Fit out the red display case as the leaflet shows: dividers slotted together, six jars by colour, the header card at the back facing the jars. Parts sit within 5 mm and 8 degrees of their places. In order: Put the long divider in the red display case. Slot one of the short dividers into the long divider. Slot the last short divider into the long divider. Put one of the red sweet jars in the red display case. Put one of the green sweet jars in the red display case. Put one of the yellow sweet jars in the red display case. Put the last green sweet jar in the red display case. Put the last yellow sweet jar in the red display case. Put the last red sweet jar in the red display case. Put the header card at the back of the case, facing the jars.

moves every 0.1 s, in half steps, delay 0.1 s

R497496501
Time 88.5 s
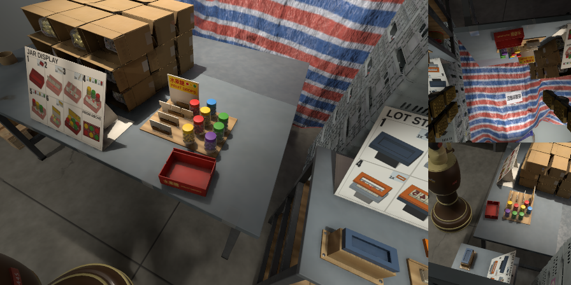C549 R464582224531528591407488535132e408469193

B502499501
B507495504
B514490508
B522485513
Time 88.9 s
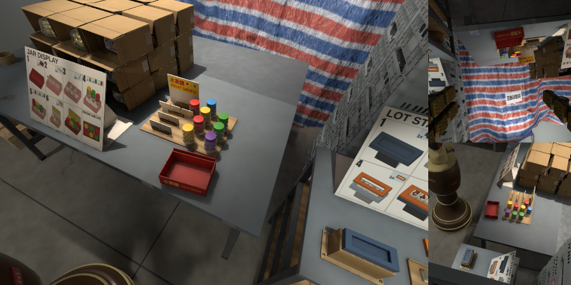C549 R466581225530528591407488535132e409469193

B529480517
B536476520
B541472523
B546470526
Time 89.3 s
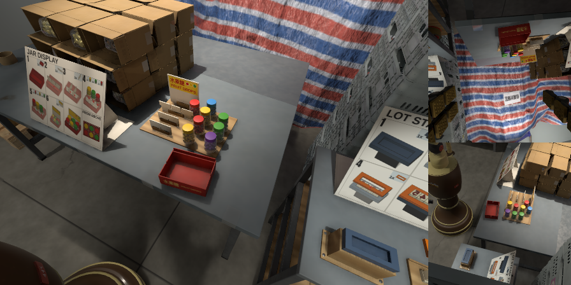C549 R482581232526528592405488530132e424470197

B549468528
B552466529
B553465530
B553465530
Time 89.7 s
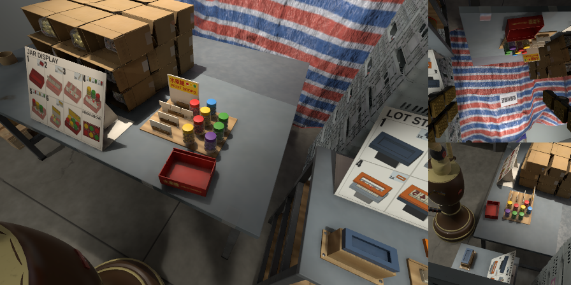C549 R505581247518528594403488522132e450469206

B551466529
B548468527
B544471525
B540474523
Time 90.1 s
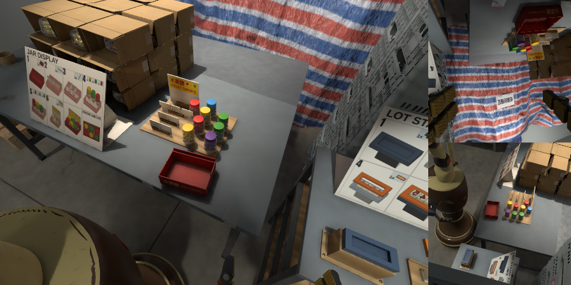C549 R528582262510529595402488514132e476469218

B534477520
B527481516
B520486511
B513491507
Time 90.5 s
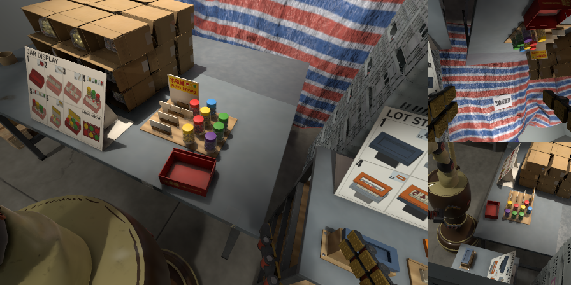C549 R542582274505529596401488509132e494469227

hold
hold
hold
hold
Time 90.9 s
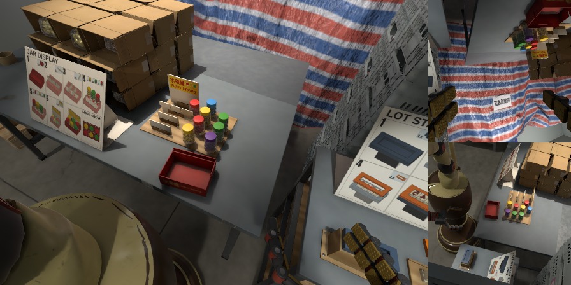C549 R543581275505528596401488508132e498469230

hold
R494498511497494494460
R485494522496486487460
R475492538494476478460
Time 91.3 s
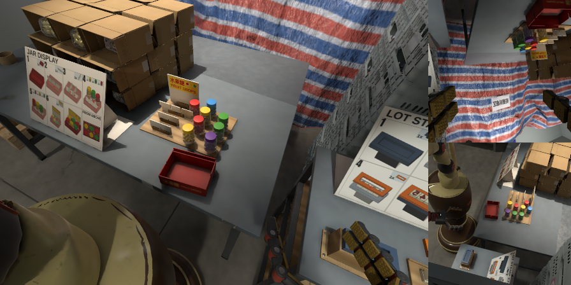C549 R543582277503529596401491506132e498469230

R471492548493470471500
R467492556492464467500
R467492559492462467460
R464490562493462466460
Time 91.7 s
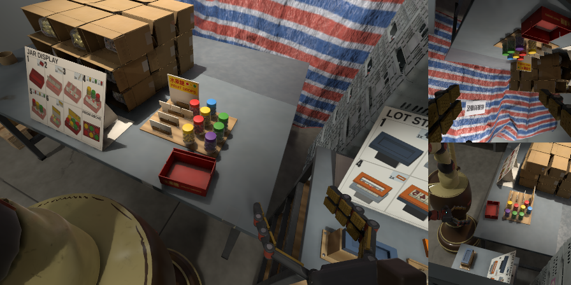C549 R538581287488535593402511484119e497467238

R463490566496462466460
R460490569498462464460
R458490573499460466460
R458490573499460466460
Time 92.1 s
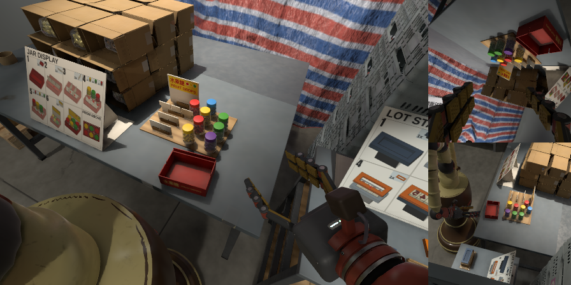C549 R531579301473543586416533458083e494463249

R459492572499460466460
R461492567502460469461
R463492566504460469500
R464490565506460468500
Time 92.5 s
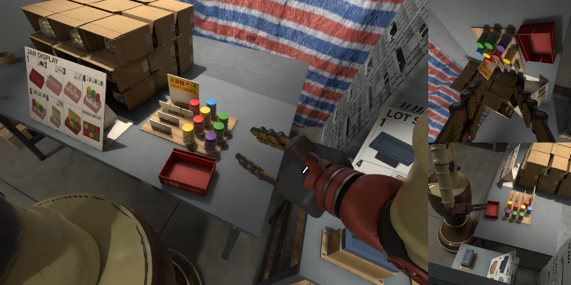C549 R523578316460551576441549436046e489459260

R466490563506460468500
R464492562506460468500
R466494563507460469500
R466492563509460471500
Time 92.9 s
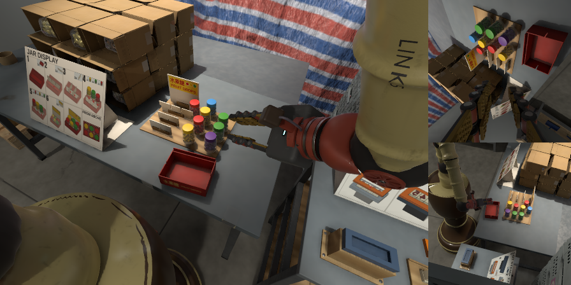C549 R516577329452559565474562426030e485457268

R466492563510458472500
R466492563511458471500
R464494562511458471500
R464494562511458471500
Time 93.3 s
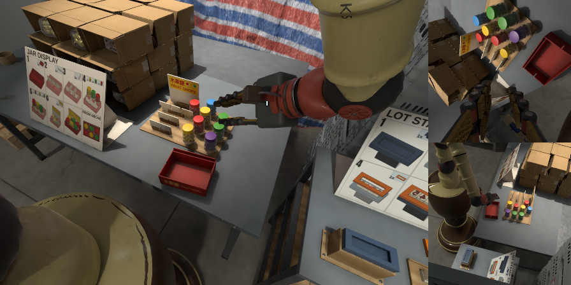C549 R510577343447565554510568428030e481456276

R466494563511458474500
R467494562513458475500
R469494561514458474500
R469494561514456474500
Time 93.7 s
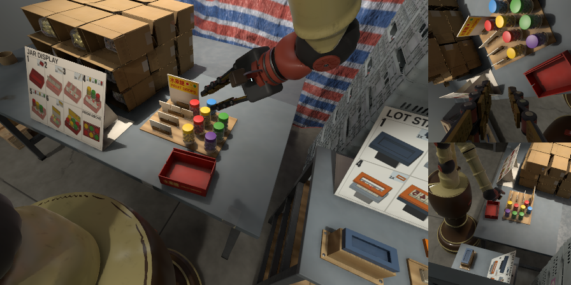C549 R503576356445572543543568441030e477456284

R467494562515456475500
R467496562514456477500
R469496561515458478500
R469494561515458478500
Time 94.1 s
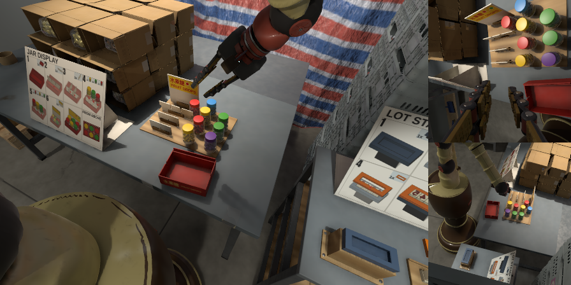C549 R497576369446578532570562466030e474457291

R469496561518456478500
R469496561518454478500
R470496559517456480500
R469496561517456480500
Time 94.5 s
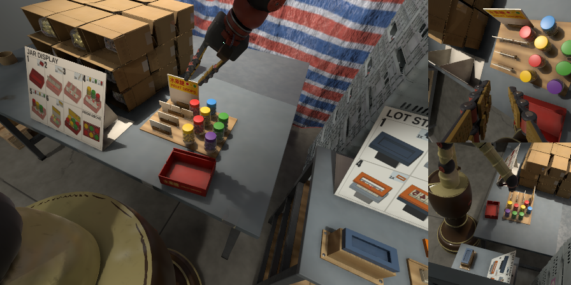C549 R491575382450583524585552498030e471458298

R468496563517456480500
R465496566518456481500
R465496566516454482500
R467496565516454482500
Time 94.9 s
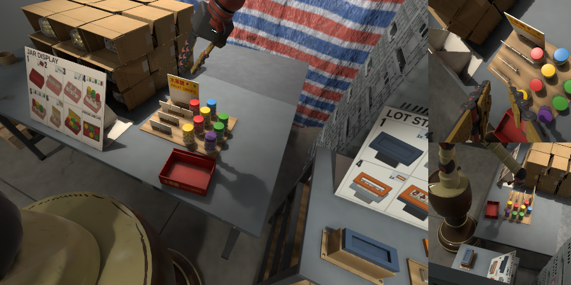C549 R484575396455587518587539530030e467461306

R468496566519454483500
R470498562519456483500
R470496559518456484500
R472496555518454484500
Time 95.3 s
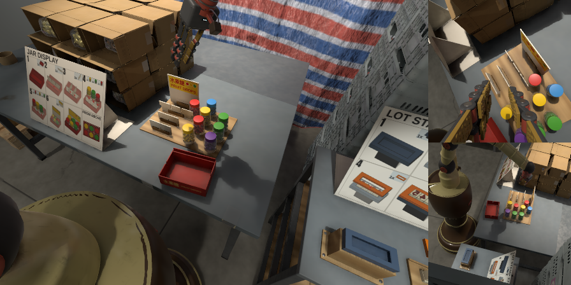C549 R477575410461591515576523561030e464464315

R476496554519454485500
R476498551519456485500
R476498546518460487500
R481496533513470488500
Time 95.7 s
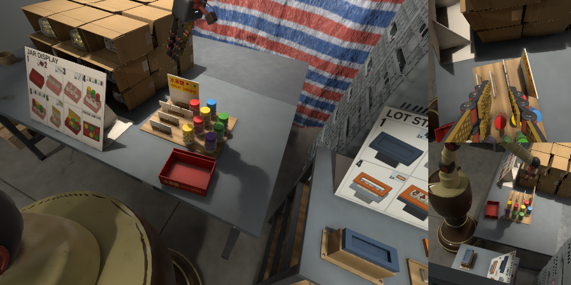C549 R472576421466593514554507584030e461468322

R489494521509480492500
R495496510506490497500
R499496501
hold
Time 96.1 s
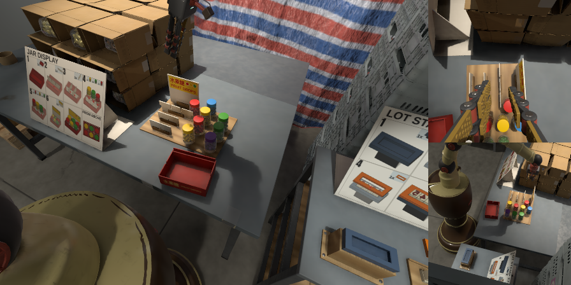C549 R470576426469594514542500591030e459469325

R502494496500500500500
hold
R500496497
hold
hold
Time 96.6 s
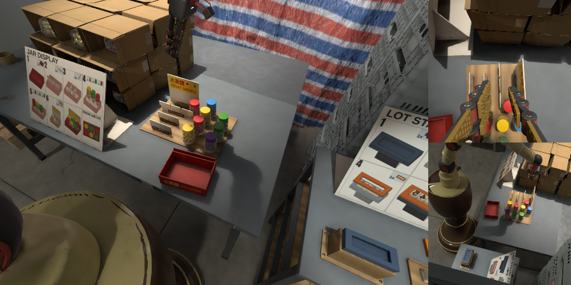C549 R470575426469594514542500591030e459469325

R500494494
R502492493
hold
hold
hold
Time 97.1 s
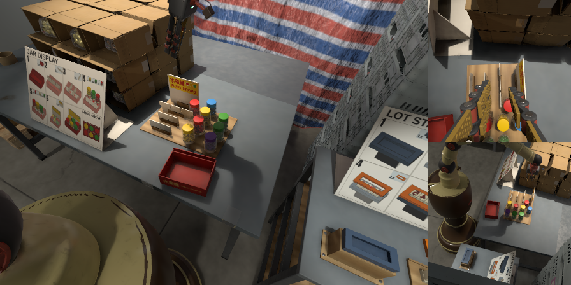C549 R470575425469594514542500591030e459469324

hold
R500502497
R500510497e504520510
R499522496e502534509
R499534496e502546509
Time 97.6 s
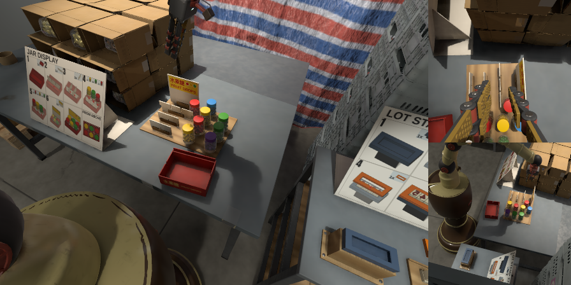C549 R470577426469594514542500591030e459470324

R500542497e504550510
R500548497e504552513
R502544496e505550512
R502536496e502546509
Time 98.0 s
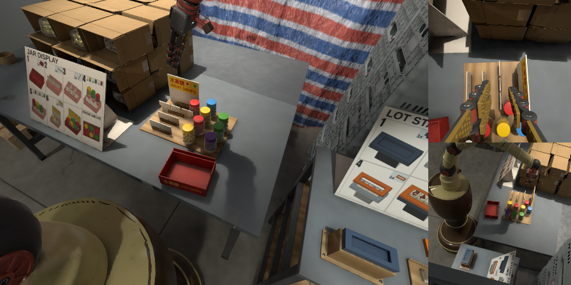C549 R470587425469594514542500591030e459478325

R501530499e502544509
R500532497e502544509
R500534497e502546509
R500534497e502546509
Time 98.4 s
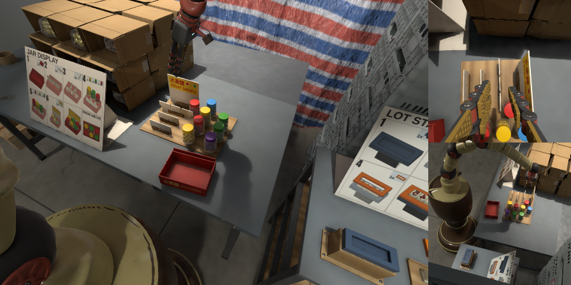C549 R470594425469594514542500591030e460486325

R500534497e502546509
R500534497e502546509
R500536497e502546509
R500532497e502544509
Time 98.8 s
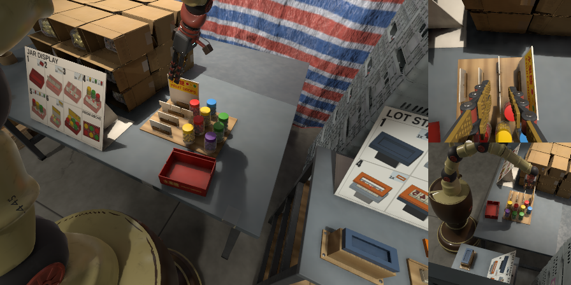C549 R470602426469594514542500591030e460494325

R502532496e502542509
R502528496e502540509
R500530497e502540509
R500526497e502540509
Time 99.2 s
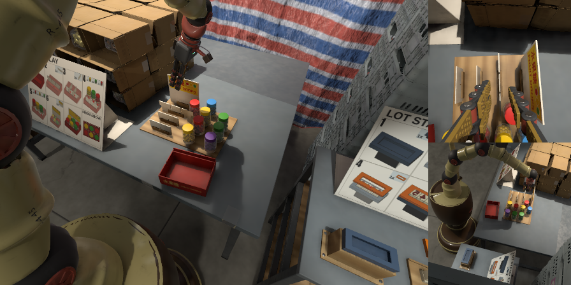C549 R470609425469594514542500591030e460501325

R500532497e502542509
R500530497e502542509
R500532497e502542509
R500528497e502540509
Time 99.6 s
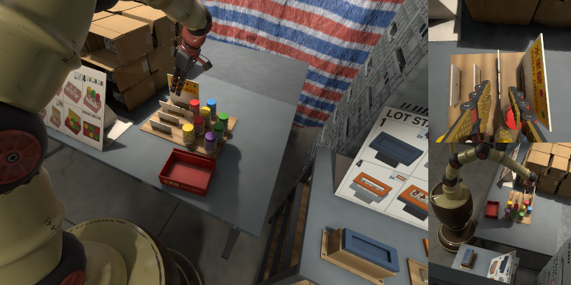C549 R470616426469594514542500591030e460508325

R500528497e502540509
R500528497e502540509
R500528497e502540509
R500522497e503538506
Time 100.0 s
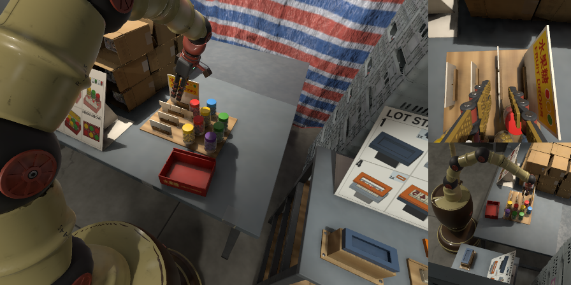C549 R470623425469594514542500591030e460515325

R500510497e501530504
hold
hold
hold
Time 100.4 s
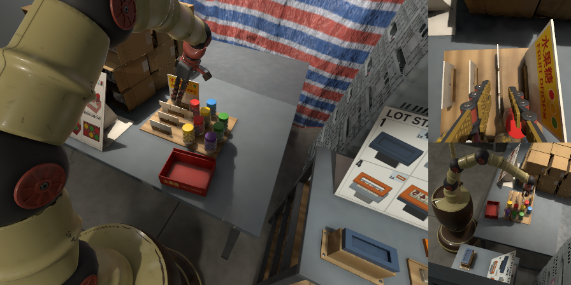C549 R470625425469594514542500591030e459519324

hold
R500502497
R499510496500502500500
R497520494
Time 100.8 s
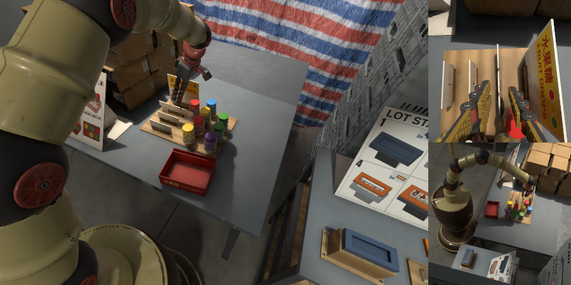C549 R470625426469594514542500591030e459519324

R497530494
R499534496
R500536497
R500536497
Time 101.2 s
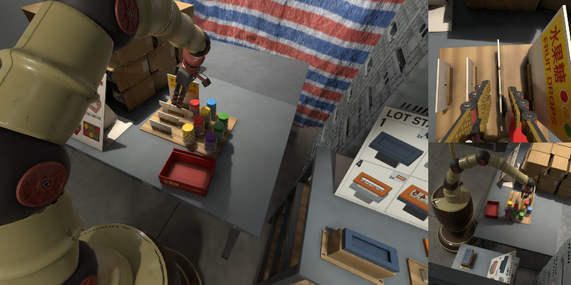C549 R469632425469594514543501590030e460521326

R500536497
R500536497
R500530497
R500522497
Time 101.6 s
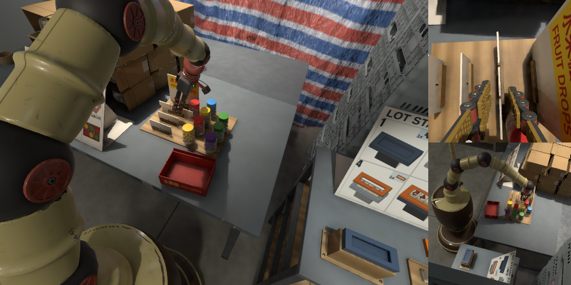C549 R469640425469594514543501590030e460524328

R500510497
hold
hold
R500496497501502499470
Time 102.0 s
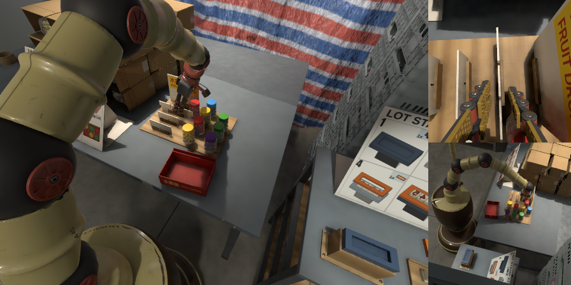C549 R469643425469594514543500590030e461526329

hold
R500496497500500500500
hold
hold
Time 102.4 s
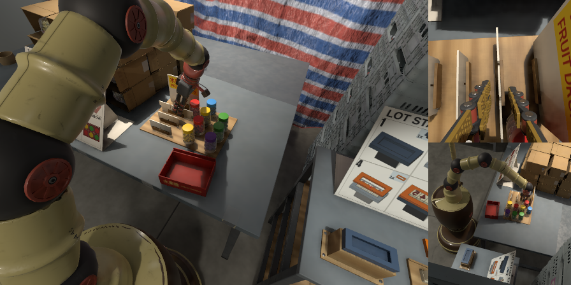C549 R469643425469594515543500590030e461525329

hold
hold
hold
hold
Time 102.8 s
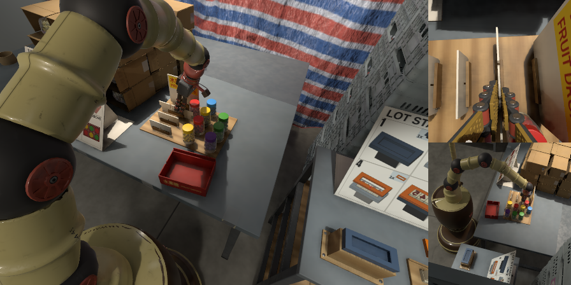C549 R469643425469594515543500590003e461525329

hold
hold
hold
hold
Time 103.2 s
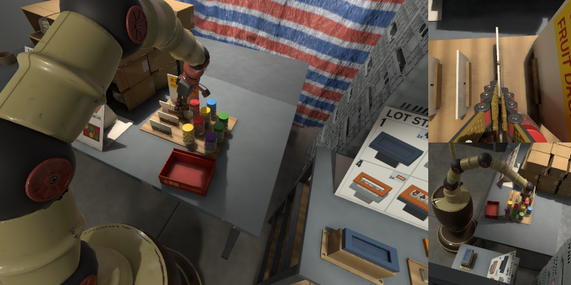C549 R469643425469594515543500590002e461525329

hold
R500480497
R500462497
R502438496
R502424493500498500500
R505408479500496500500
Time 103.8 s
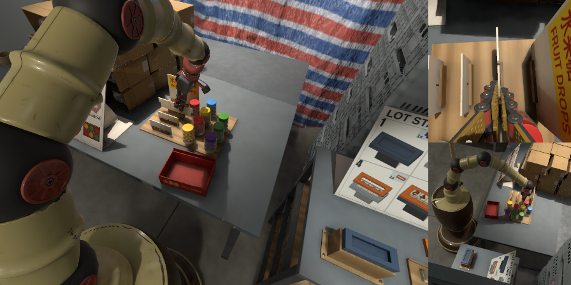C549 R469637425469594515544500590002e460523327

R511402461500494500500
R518416430
R525440408499494501500
R530470390499494501500
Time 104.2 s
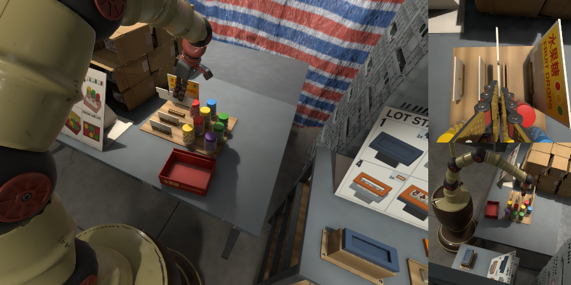C549 R471619418469594515541499591002e458513317

R530488387499494501500
R529500383497494500500
R529502383497494500500
R530504381497494500500
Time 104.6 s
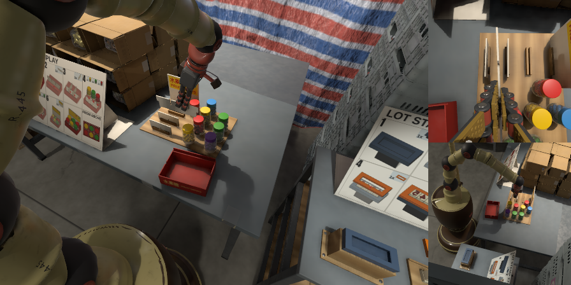C549 R477616395468594514538499593002e457506301

R532506383497494500500
R532508383497494500500
R529510383497494500500
R529512383497494500500
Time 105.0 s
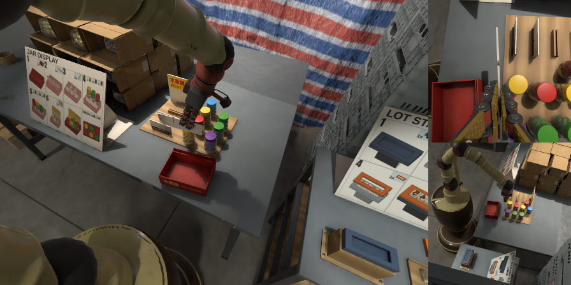C549 R483617372468594512534499594002e455501287

R529514385499494499500
R527518398
R521524416497496500500
R513528448497496500500
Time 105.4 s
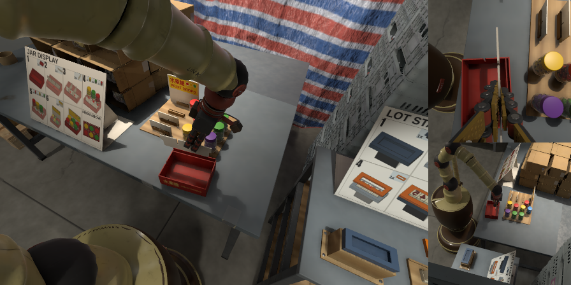C549 R488620349468594512531499595002e452499276

R507528478
R502518493
hold
hold
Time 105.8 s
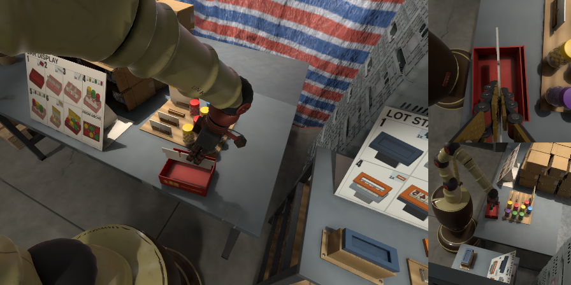C549 R490626343467594510530500596002e454500276

hold
R500498497
hold
R501500499
hold
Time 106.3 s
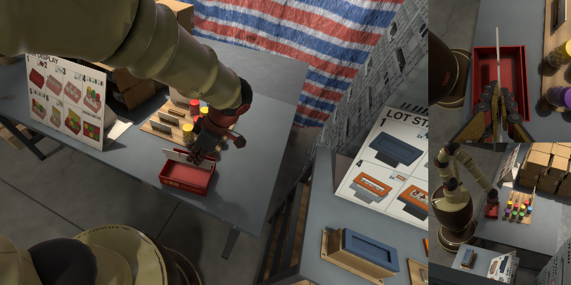C549 R490626343468594510530500596002e454500276

hold
hold
R496504496
R493512493
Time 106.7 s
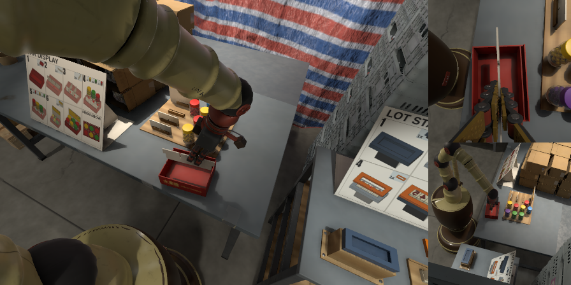C549 R490626343468594510530500596002e454500276

R493518493500502500500
R496518496
R499518496
R499520496
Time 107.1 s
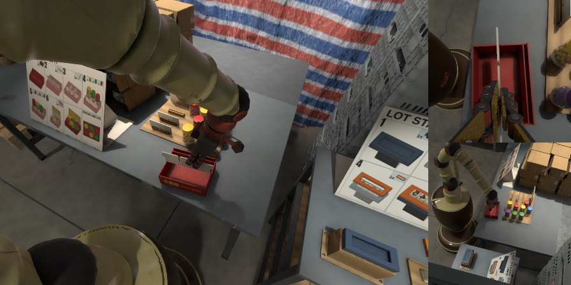C549 R489630342468594510530500595002e454501276

R500522497
R499524499
R499528499
R499534499
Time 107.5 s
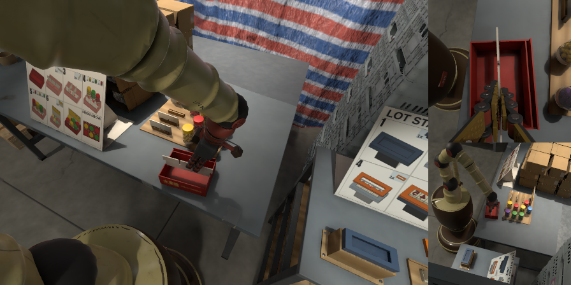C549 R489636342467594510530500595002e456502279

R500536497
R500532497
R500524497
R499516499
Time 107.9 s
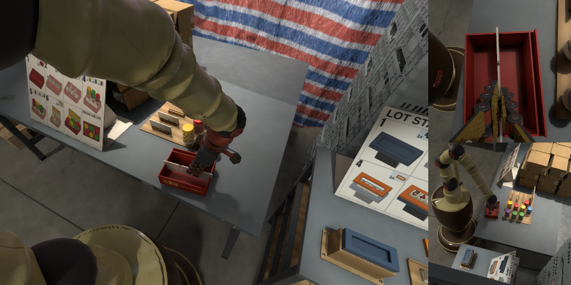C549 R489643342467594510530500595002e460505282

hold
hold
R500500497501500501510
hold
